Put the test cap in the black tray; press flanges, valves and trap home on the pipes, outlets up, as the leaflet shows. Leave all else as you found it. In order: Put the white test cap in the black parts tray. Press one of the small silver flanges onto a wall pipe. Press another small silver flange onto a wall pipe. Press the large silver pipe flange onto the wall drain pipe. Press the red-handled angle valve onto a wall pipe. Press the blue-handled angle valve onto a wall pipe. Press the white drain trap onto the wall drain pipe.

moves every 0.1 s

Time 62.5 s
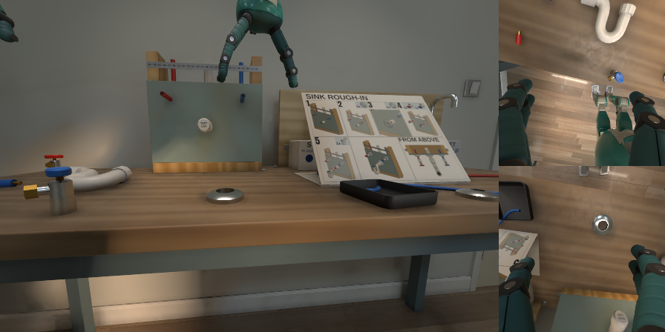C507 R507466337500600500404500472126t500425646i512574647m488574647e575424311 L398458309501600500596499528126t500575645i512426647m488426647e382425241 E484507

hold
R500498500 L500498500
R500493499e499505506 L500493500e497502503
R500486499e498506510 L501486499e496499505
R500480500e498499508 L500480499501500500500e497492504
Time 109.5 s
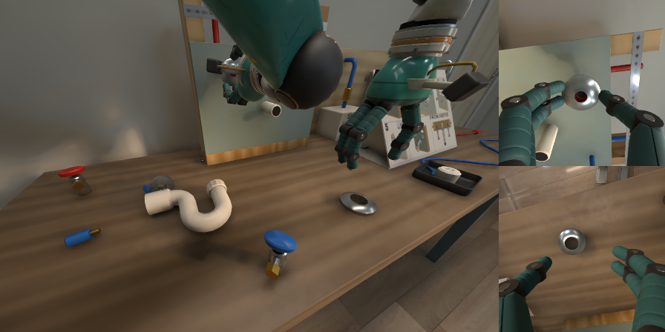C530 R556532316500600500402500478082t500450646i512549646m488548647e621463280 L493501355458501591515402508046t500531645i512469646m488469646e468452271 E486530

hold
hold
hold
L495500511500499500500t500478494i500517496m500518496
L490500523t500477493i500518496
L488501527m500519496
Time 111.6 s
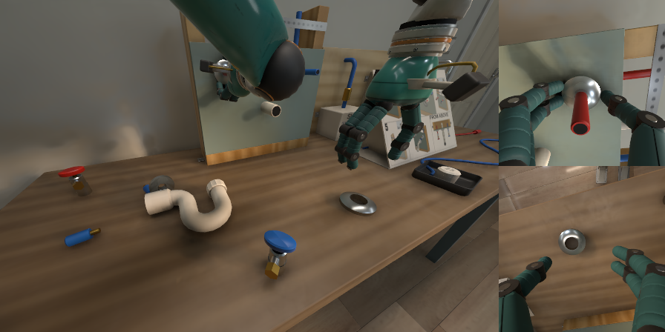C530 R556532316500600500402500478082t500450646i512549646m488548647e621463280 L487501369458501591515402509050t500534645i512468646m488467646e467458273 E486530

L503500491t500506500i500492500m500493500
L509500481i500494500
L516499468m500497500
L517501459498500498500i500499500e505481496
L507507459490499492500
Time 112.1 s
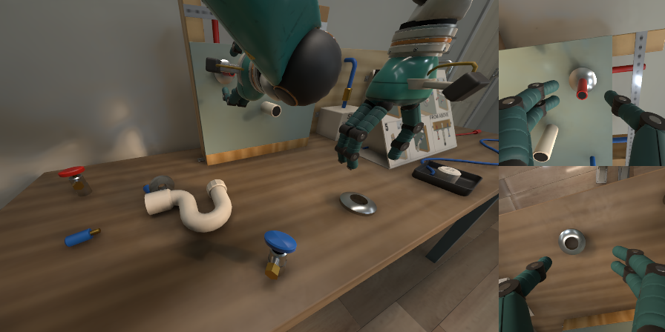C530 R556532316500600500402500478082t500450646i512549646m488548647e621463280 L493501353458505591513401512061t500540645i512461646m488461646e467452271 E486530

L493513464482498486500
L477521473477498483500
L466526483476498482500
L461530489475497482500
L460531491475496482500
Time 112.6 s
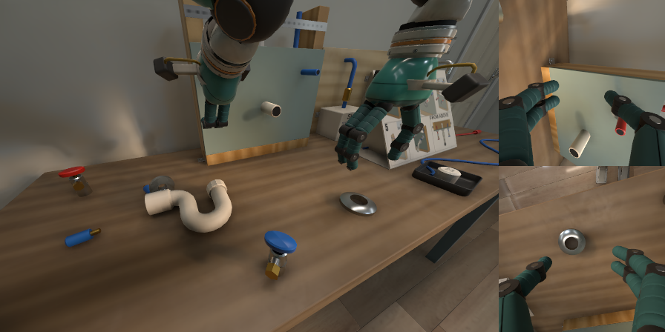C530 R557532316500600500402500478082t500450646i512549646m488548647e621463280 L478515341464554576482416551062t500540645i512461646m488461646e444444271 E486530

L461529490475496483500e449501493
L463527489475496483500
L464524488475495484500
L465522487475494485500
L468522487475494485500
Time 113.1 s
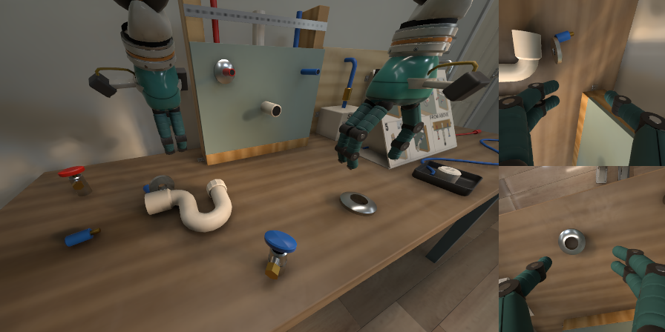C530 R556532316500600500402500478082t500450646i512549646m488548647e621462280 L459529334481590538455457579062t500540645i512461646m488461646e420447267 E486530

L471522488475493486500
L476522490477494488500
L483522493481495490500
L489520497485496493500
L494515499490498495500
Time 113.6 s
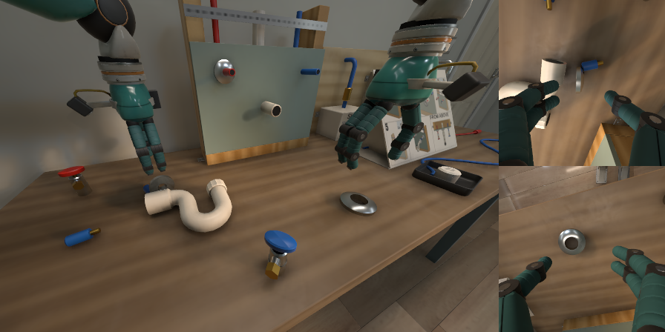C530 R557532316500600500402500478082t500450646i512549646m488548647e621462280 L450541329498600503443497582062t500540645i512461646m488461646e414459266 E486530

L498508499495499497500
L499503499
hold
hold
L502501501t500496500i500504500m500504500
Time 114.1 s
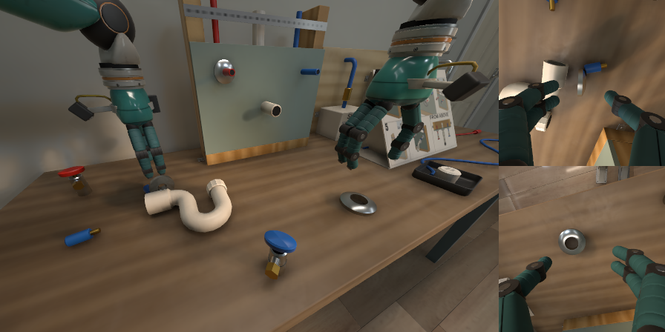C530 R556532316500600500402500478082t500450646i512549646m488548647e621463280 L449542329500600500442500582061t500540645i512461646m488461646e415462267 E486530

L503503501t500488500i500512500m500512500
L503505500i500512500
L502507500t500489500i500512500m500511500
L501510500t500499500i500501500m500501500
L500512500t500491498i500506499m500506499
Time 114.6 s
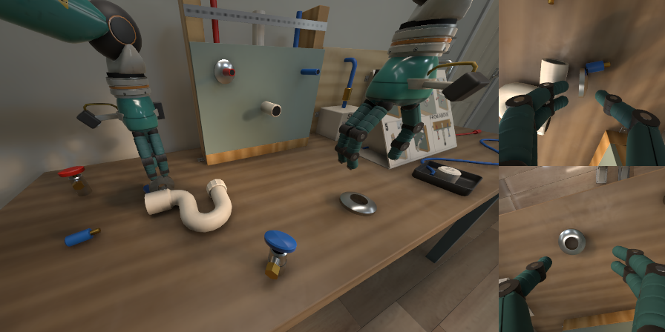C530 R556532316500600500402500478082t500450646i512549646m488548647e621463280 L451546329500600500442500582037t500528645i512474646m488473646e416464267 E486530

L500514500t500496500i500505500m500504500
L500514500i500504500
L500513500t500499502i500503501m500503501
L500510500t500493498i500505498m500505499
L500506500t500499500i500501500m500502500
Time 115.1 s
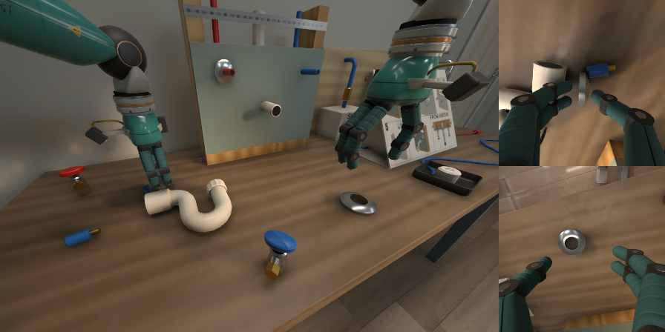C530 R556532316500600500402500478082t500450646i512549646m488548647e621463280 L451553329500600500442500582023t500520645i512481646m488480646e417468268 E486530

hold
Lm500499501
hold
Lt500497500i500503500m500503500
Lt500496500i500504500m500505500
Li500504500m500505500
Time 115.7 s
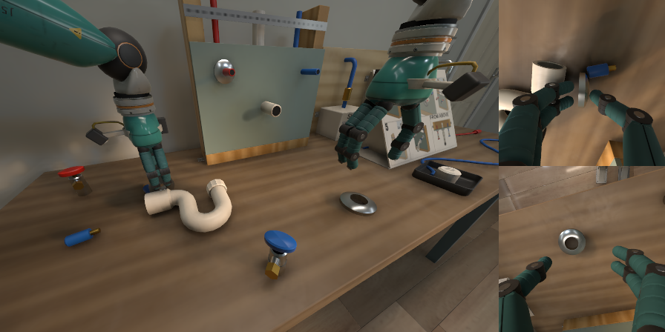C530 R556532316500600500402500478082t500450646i512549646m488548647e621463280 L451553329500600500442500582020t500519645i512482646m488482646e417468268 E486530

Lt500496500i500504500m500505500
Lt500496500i500504500m500505500
Lt500496500i500504500m500505500
Lt500499500i500505500m500505500
Li500501500m500501500
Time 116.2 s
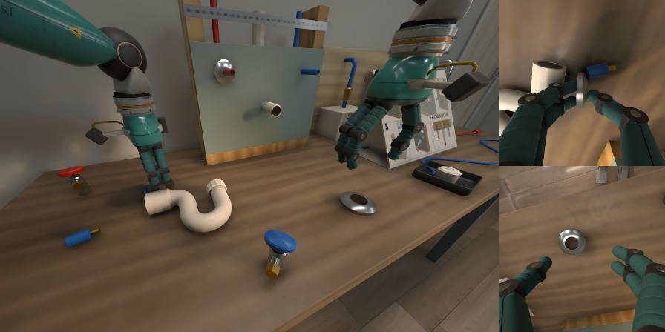C530 R556532316500600500402500478082t500450646i512549646m488548647e621463280 L451553329500600500442500582013t500516646i512486647m488487647e417468268 E486530

Lt500494497i500504498m500504498
Lt500487495i500507497m500508496
Lt500484493i500510496m500511495
hold
Lt500486494i500510496
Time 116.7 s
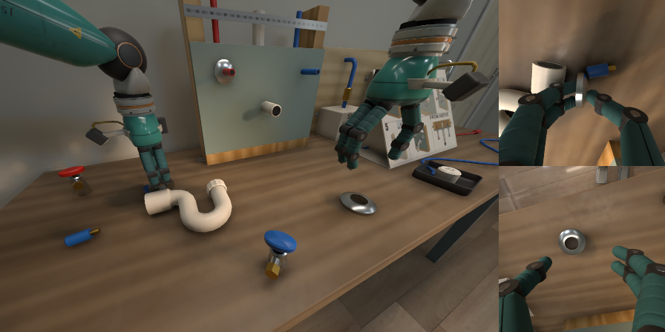C530 R556532316500600500402500478082t500450646i512549646m488548647e621463280 L451553329500600500442500582010t500514645i512487646m488488646e417468268 E486530

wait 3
L500499500
L501492500
L504483500501501501500
L514469501505504502500
L527461502509507503500
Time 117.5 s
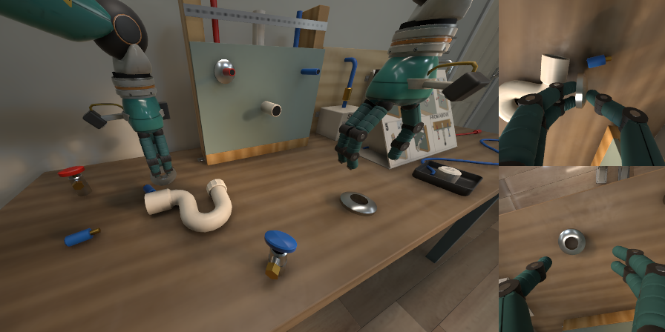C530 R556532316500600500402500478082t500450646i512549646m488548647e621463280 L455543330498600506446494584010t500514645i512487646m488488646e417463267 E486530

L543470503514510505500
L555487503519513507500
L561497504521515507500
L561500504521515507500e539490510
L560502503521515507500
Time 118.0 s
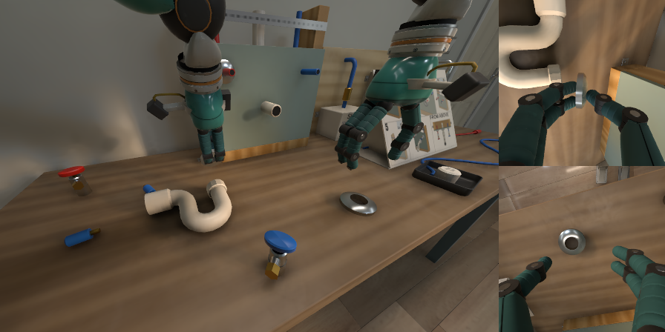C530 R556532316500600500402500478082t500450646i512549646m488548647e621463280 L485537333491590542471457586010t500514645i512487646m488487646e430453271 E486530

L558504503521515507500
L552512503519513507500
L545519503516511506500
L533528502512509504500
L521532502508506502500e524526501
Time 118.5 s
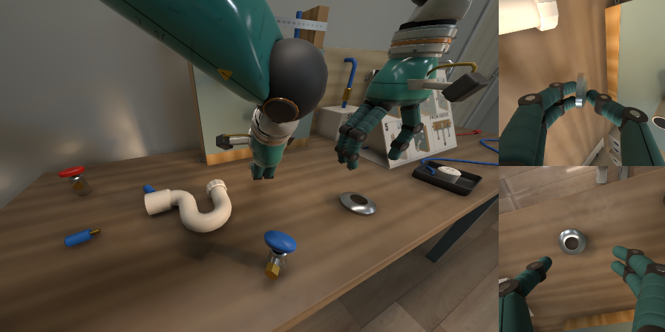C530 R556532316500600500402500478082t500450646i512549646m488548647e621463280 L508547335494573568494432573010t500514645i512487646m488487646e452461274 E486530

L510528501505503501500
L505520500
L502512500501501500500
L500508500
hold
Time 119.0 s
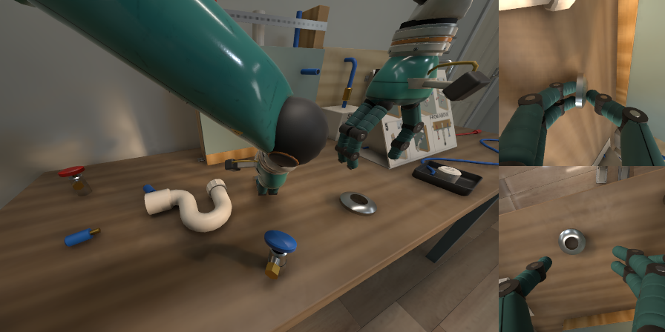C530 R556532316500600500402500478082t500450646i512549646m488548647e621462280 L511555335495571570496429571010t500514645i512487646m488487646e457469274 E486530

hold
L500500500
hold
Rt500506500i500496500m500496500 Lt500490496i500508497m500509497
Ri500495500m500495500 Lt500497499i500503499m500503499
Ri500495500 Lt500501500i500499500m500499500
Ri500495500m500495500 Lt500502500i500498500m500498500
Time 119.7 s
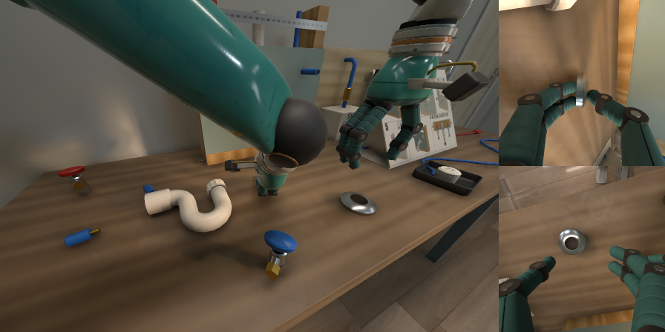C530 R556532316500600500402500478073t500455646i512545646m488545647e621463280 L511555335495571570496430571012t500515645i512486646m488487647e457469274 E486530

Rt500501500i500495500m500495500 Lt500503500i500496500m500497500
Rt500501500 Lt500504500i500496500m500496500
Ri500499500m500499500 Lt500512500i500488500m500487500
Rt500506500i500496500m500496500 Li500489500
Rt500501500i500499500m500499500
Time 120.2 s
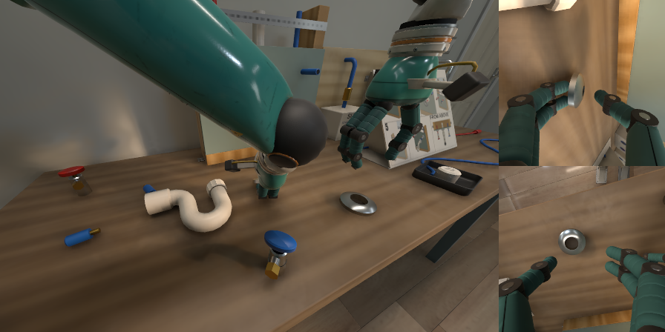C530 R556532316500600500402500478066t500457646i512540646m488540647e621463280 L511555335495571570496430571033t500526645i512476647m488476647e457469274 E486530

Rt500506500i500495500m500495500
Rt500501500i500501500m500501500
Ri500501500 L500500499
Rt500499500 L500500497
L501498492
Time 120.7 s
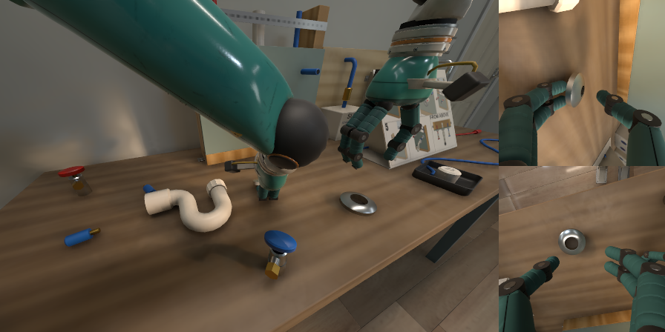C530 R556532316500600500402500478062t500460646i512539646m488539647e621462280 L511555334495571570496430571040t500529645i512472646m488472647e457469274 E486530

L501495487
L501487484
R498500501 L499477484500501501500e496477500
R490503504 L489465489496507507500
R478507509 L477458495492514513500
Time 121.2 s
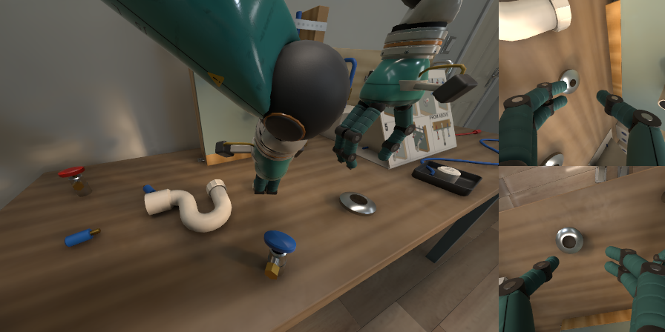C530 R553533318500600500402500478062t500460646i512539646m488539647e619463281 L508543327495573568506432573040t500529645i512472646m488472647e453459274 E486530

R464510515 L460464500489521519500
R454510520 L447475503487526522500e463453488
R449510521 L440484505486529522500e462460485
R450509521 L440488505486530520500e463469484
R454510519 L443492504487529517500e468476484
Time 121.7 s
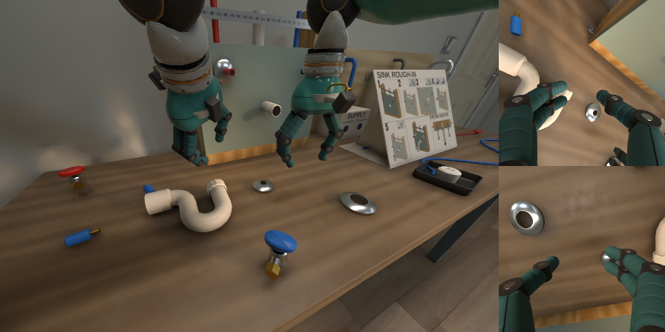C530 R531538327500600500402500478062t500460646i512539646m488539647e598472295 L482532328496585553559459569040t500529645i512472646m488472647e434436267 E486530

R457512518 L447494504488527515500e474482485
R464513516 L449495504490527514500e474490487
R472516512 L450497503490527513500
R478518509 L450498503489527512500e462512489
R485516506 L450497503489528511500e456522487
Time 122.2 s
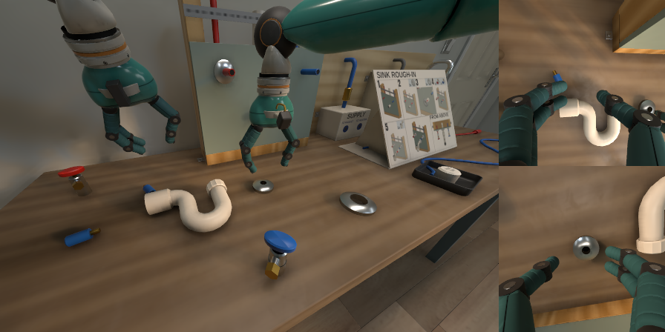C530 R512547335500600500402500478062t500460646i512539646m488539647e578478301 L451530329498594535595491530040t500529645i512472646m488472647e417433260 E486530

R492515503 L448499502489529510500e458528487
R497511501 L447500502489530509500e464529488
L447501502489531508500e472528489
L446502502489532507500e479529492
R500499501 L443504502489533506500e486528495
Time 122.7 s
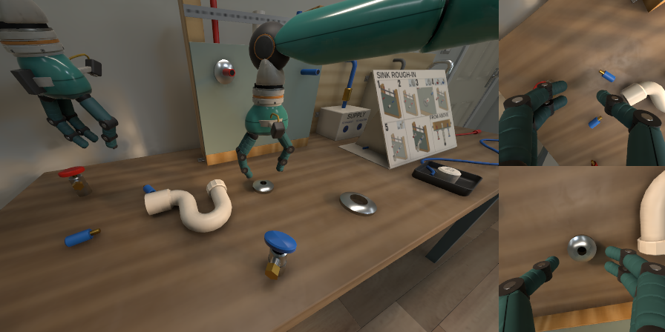C530 R511550336500600500402500478062t500460646i512539646m488539647e576480301 L422530330499599516596505474040t500529645i512472646m488472647e399448254 E486530

L445511501489533505500
L453514502490531503500
L464516502491527502500
L475517502493521502500
L484513501496514501500
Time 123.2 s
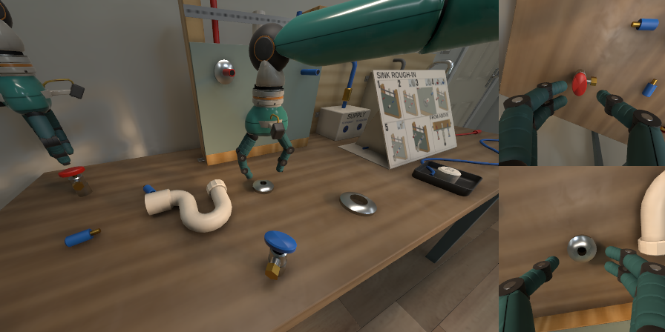C530 R511551336500600500402500478062t500460646i512539646m488539647e575480301 L401538331500600500572500431040t500529645i512472646m488472647e400461257 E486530

L493506500
L498501500
L500500501500500501500
hold
hold
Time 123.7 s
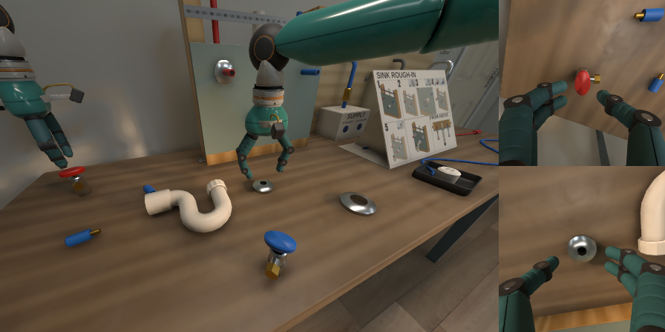C530 R511550336500600500402500478062t500460646i512539646m488539647e575480301 L400539331499600500570500429040t500529645i512472646m488472647e401463258 E486530

hold
R500507500t500501500i500499500m500499500
R500515501t500504500i500497500m500497500
R500520501t500501500i500499500m500499500
R499521501500500501500
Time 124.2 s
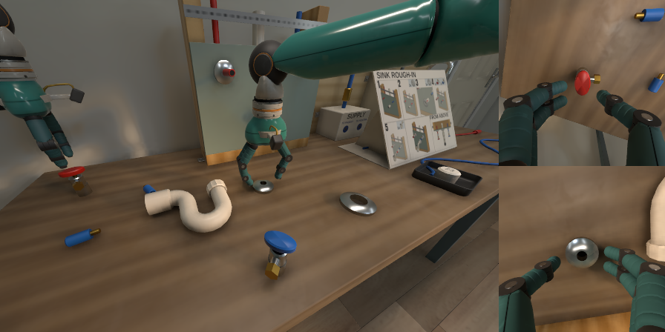C530 R511556336500600500402500478059t500462646i512538646m488538647e575483300 L400539331499600500570500429040t500529645i512472646m488472647e401463258 E486530

R500519501
R500513501500500501500
R500507500
hold
hold
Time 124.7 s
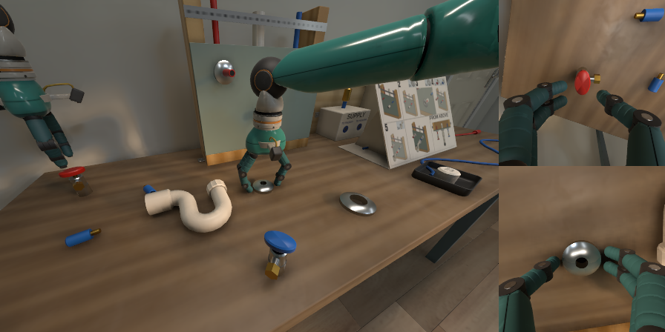C530 R510562337499600500402499478060t500461646i512538646m488538647e574487300 L400539331499600500570500429040t500529645i512472646m488472647e401463258 E486530

hold
R500500500t500504500i500496500m500496500 L500500500
R500498500t500505500i500495500m500495500
hold
Rt500505500i500495500m500495500
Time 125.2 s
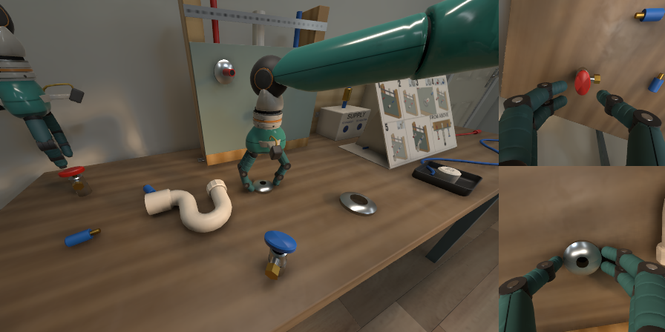C530 R510561336499600500402499478051t500465646i512534646m488534647e574486300 L400539331499600500570500429040t500529645i512472646m488472647e401463258 E486530

Rt500505500i500495500m500495500
Rt500505500i500495500m500495500
Rt500502500i500499500m500499500
R500498500t500507498i500496499m500495499
R501492500501500500500t500512497i500493498m500492498
R503483501503500501500t500513497i500491498m500490498
